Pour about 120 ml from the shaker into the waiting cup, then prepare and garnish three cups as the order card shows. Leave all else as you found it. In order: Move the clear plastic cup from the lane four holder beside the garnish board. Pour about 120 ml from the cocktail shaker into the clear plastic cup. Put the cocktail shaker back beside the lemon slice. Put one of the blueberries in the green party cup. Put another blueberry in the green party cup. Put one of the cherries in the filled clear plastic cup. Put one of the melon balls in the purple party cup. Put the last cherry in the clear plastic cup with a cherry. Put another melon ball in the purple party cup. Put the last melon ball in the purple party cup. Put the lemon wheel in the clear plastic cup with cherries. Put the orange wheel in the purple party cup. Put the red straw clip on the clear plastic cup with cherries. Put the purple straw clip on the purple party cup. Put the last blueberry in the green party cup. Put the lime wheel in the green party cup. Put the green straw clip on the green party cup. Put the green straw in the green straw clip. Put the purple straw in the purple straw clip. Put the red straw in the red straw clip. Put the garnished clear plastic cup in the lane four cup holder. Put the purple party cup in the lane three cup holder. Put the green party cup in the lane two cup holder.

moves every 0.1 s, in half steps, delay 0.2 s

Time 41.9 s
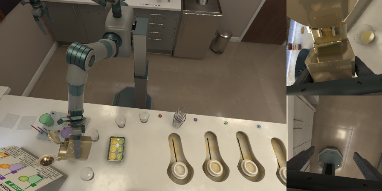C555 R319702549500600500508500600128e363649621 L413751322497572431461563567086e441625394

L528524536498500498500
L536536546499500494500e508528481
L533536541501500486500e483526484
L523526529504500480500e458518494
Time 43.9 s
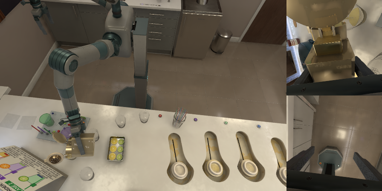C555 R319702549500600500508500600128e363649621 L419763330522571433484570569086e420633393

L501496504501500496500
hold
L502496502498500498500
L502496502498500498500
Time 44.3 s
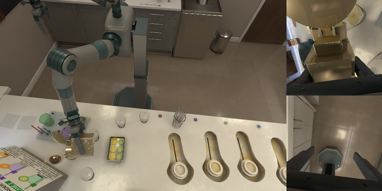C555 R319702549500600500508500600128e363649621 L418763330524571434486570570086e418633394

hold
hold
hold
hold
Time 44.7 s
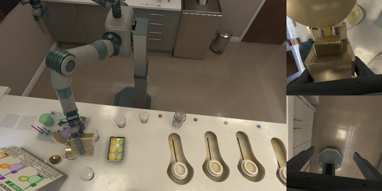C555 R319702549500600500508500600128e363649621 L418763330525570433487571569086e417634394

hold
hold
hold
hold
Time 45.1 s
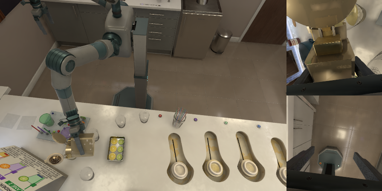C555 R319702549500600500508500600128e363649621 L418763330525570433487571569086e417634394

hold
hold
hold
hold
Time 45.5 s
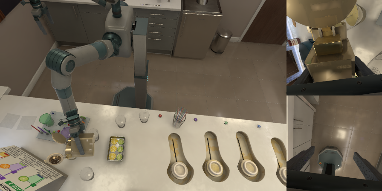C555 R319702549500600500508500600128e363649621 L418763330525570433487571569086e417634394

L503492505499500504500
L505490505500500510500
L506488503499500516500
L507486503498500520500
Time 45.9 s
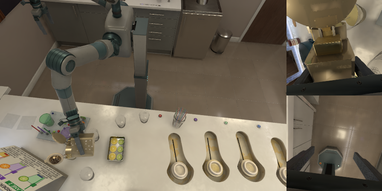C555 R318702549500600500508500600128e363649621 L418763330524570433485571569086e418633394

L507486503497500524500
L507484503497500526500
L507484505497500528500
L506484503497500528500
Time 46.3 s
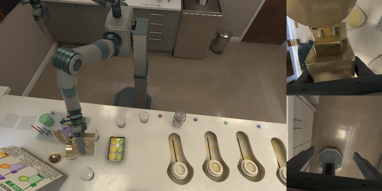C555 R319702549500600500508500600128e363649621 L419761330514572432476569569086e428630392

L500480500497500528500
L494474491497500526500
L482462476498500520500
L473454462500500512500e510482512
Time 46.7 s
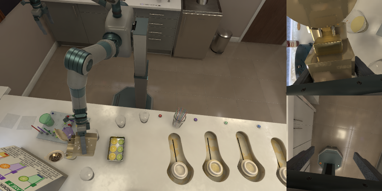C555 R319702549500600500508500600128e363649621 L419758329501572431464565567086e441629391

L473456462498500508500
L477464473
L488478488
hold
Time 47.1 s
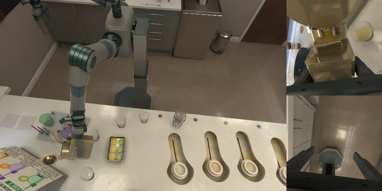C555 R318702549500600500508500600128e363649621 L414752323497572431461563567086e443626393

hold
hold
hold
hold
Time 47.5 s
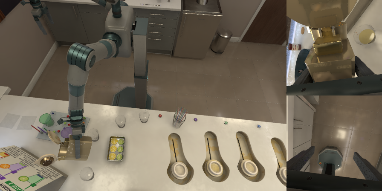C555 R319702549500600500508500600128e363649621 L413751322497572431461563567086e442625393

hold
hold
hold
hold
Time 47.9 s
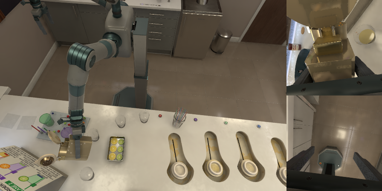C555 R318702549500600500508500600128e363649621 L413751322497572431461563567086e442625393

hold
hold
hold
hold
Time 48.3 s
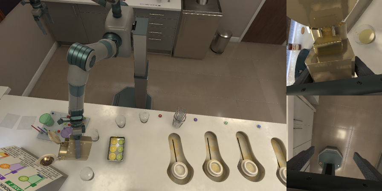C555 R319702549500600500508500600128e363649621 L413751322497572431461563567086e442625393

hold
L518496503500492502500
L534500503499484504500
L556506503497472507500
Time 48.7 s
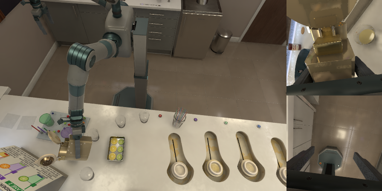C555 R319702549500600500508500600128e363649621 L414751322498572431460563567086e442625393

L573510502496464509500
L585514504494458509500
L589514503494456509500e507522485
L589514505494456509500e509522485
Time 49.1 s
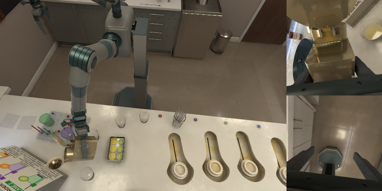C555 R319702549500600500508500600128e363649621 L425754322508571430444561556086e444627392

L589512505494458509500e509524485
L589514505493458507500e505524485
L587512505491458506500e507526483
L589512505488456508500
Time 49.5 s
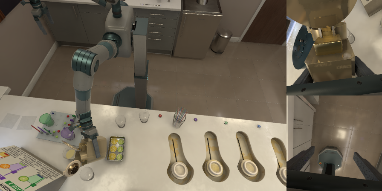C555 R319702549500600500508500600128e363649621 L441757322523569432428560536086e446631389

L587512505488458508500
L589514505486458508500
L587512505484458507500
L586512507482458507500
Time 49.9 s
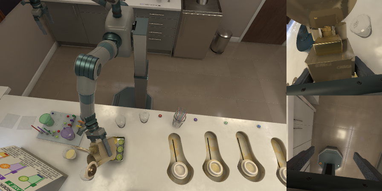C555 R319702549500600500508500600128e363649621 L457761322538566435419558511086e448635387

L586512507483460505500
L588512507481460504500
L587512505479460504500e508540481
L587512505479460504500e508542481
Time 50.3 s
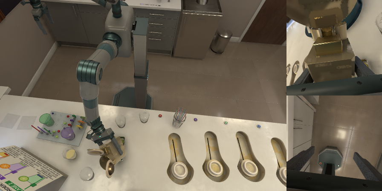C555 R319702549500600500508500600128e363649621 L472764322552561440417554483086e449641383

L586512507477462504500e506544481
L586510509477462502500e501544482
L586510507475464501500
L586510507473464501500
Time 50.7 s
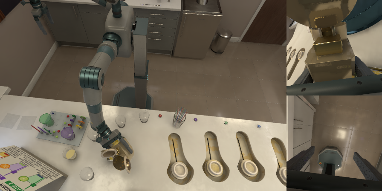C555 R319702549500600500508500600128e363649621 L487767323565555447424548456086e450648380

L586510507473464501500
L584512508471466501500
L584512508472466499500
L584512508470468498500
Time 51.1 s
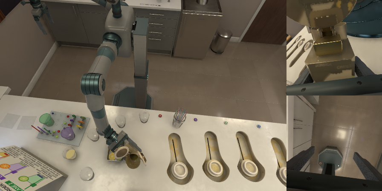C555 R319702549500600500508500600128e363649621 L503770323576547454436538433086e450656377

L584510506470468498500
L584510508468468496500
L584510508468468496500
L584510508468470496500
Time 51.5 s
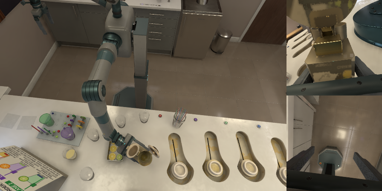C555 R319702549500600500508500600128e363649621 L518773324585538463452524415086e449666375

L582510506468472496500
L576514507471472494500
L566520507474476495500
L544530506482484497500
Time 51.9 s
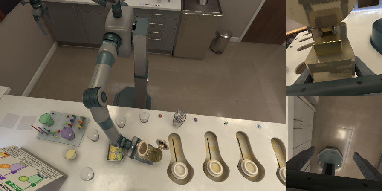C555 R319702549500600500508500600128e363649621 L534776325592528474472505404086e448679373

L522538504
L507534503
L503524505
hold
